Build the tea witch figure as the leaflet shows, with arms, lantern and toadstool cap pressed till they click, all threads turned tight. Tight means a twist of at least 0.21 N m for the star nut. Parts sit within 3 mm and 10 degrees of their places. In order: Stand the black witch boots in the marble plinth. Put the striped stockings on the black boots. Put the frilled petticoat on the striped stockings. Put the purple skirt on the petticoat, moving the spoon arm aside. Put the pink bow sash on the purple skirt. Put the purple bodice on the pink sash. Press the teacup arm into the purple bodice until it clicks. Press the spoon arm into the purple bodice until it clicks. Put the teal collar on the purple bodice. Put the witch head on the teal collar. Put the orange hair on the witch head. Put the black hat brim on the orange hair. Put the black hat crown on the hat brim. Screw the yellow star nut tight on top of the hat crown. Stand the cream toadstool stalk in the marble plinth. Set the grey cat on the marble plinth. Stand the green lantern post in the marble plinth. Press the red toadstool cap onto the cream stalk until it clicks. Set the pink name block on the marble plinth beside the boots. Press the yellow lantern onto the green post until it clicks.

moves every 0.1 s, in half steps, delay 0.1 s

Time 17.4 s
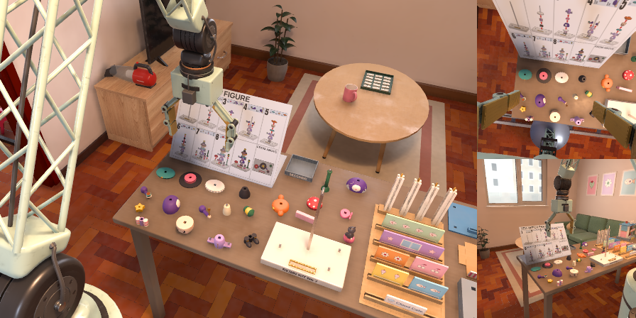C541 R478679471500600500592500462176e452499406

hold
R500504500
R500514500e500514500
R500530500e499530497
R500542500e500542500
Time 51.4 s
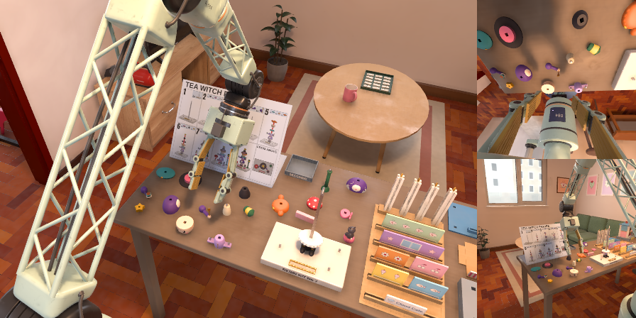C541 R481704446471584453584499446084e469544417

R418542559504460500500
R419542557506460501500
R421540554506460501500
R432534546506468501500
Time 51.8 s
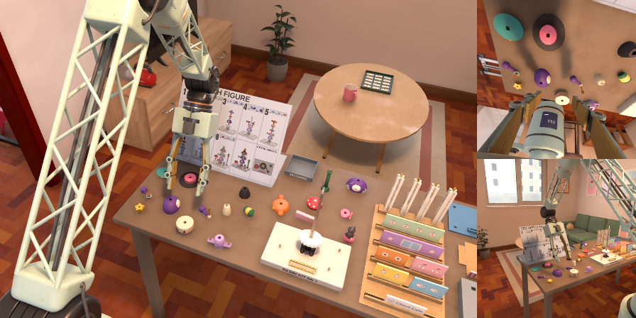C541 R463713458487584447597499475084e452550432

R450524536506476501500
R472514521506486501500
R491506508503496502500
R500500500
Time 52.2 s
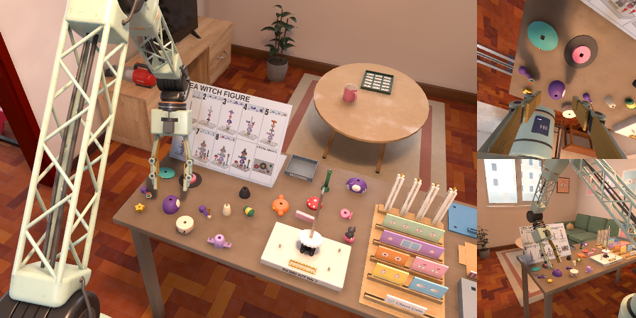C541 R452719466498585448600499495084e440554439

hold
hold
R502518489
R501538478
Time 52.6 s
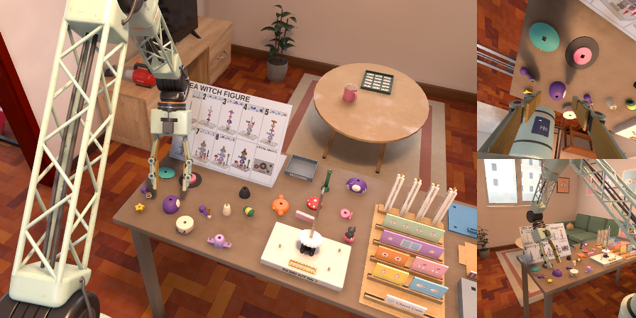C541 R452719466497585448600500495084e441554438

R500546472
R499542474
R499536478
R499528486
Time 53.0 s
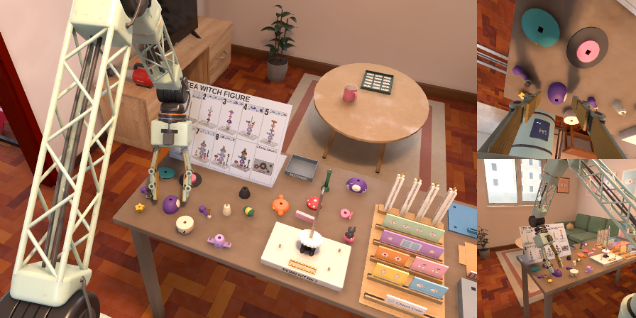C541 R452727462497585448600500495084e442557441

R499512490
hold
R500498500
hold
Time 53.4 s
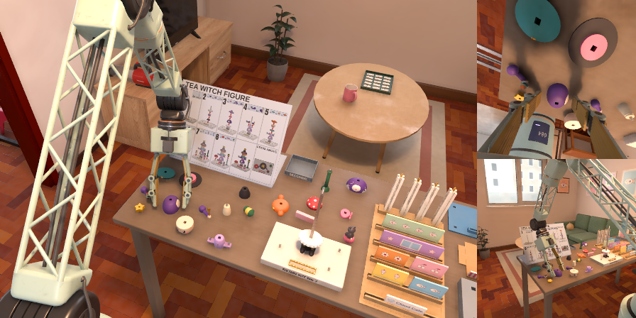C541 R451731459497585448600500495084e442558442

R502500501500500500468
hold
R500500500
hold
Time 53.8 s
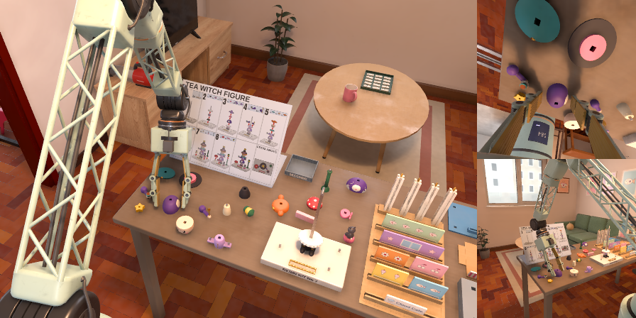C541 R452731459497586448600500495071e442558442

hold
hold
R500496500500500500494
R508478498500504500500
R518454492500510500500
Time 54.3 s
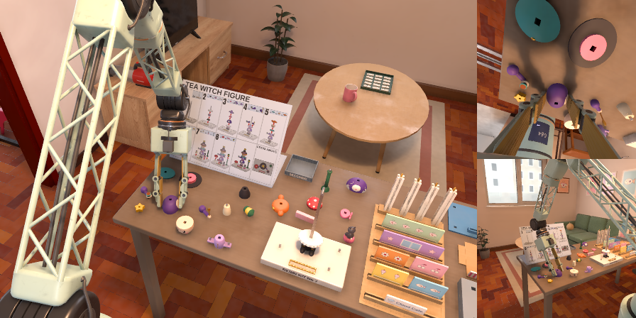C541 R451731459497586448600500495057e442558442

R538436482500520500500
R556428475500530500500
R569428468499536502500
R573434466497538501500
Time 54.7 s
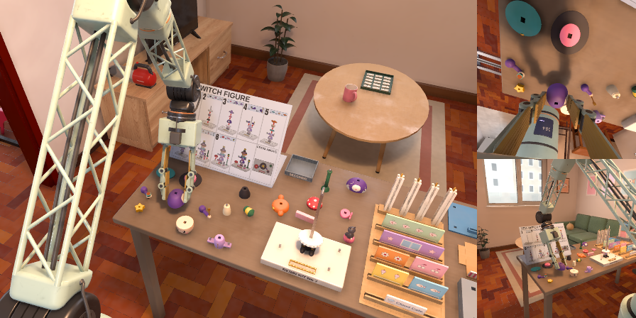C541 R457721456492586450599499484057e449549431

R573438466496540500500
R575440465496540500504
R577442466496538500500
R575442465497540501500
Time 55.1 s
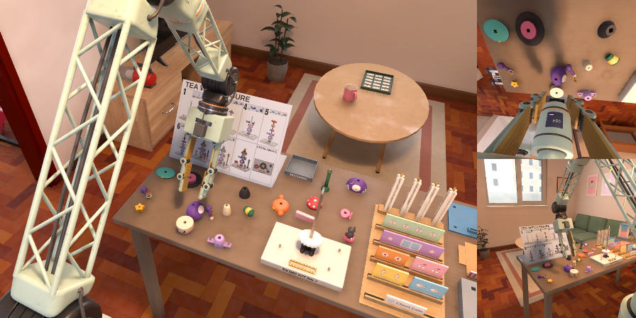C541 R475705448475586456588501452052e463541416

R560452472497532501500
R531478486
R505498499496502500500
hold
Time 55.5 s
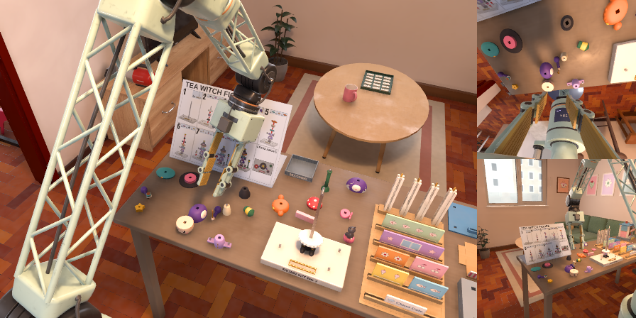C541 R488695442465586463574502433052e472537405

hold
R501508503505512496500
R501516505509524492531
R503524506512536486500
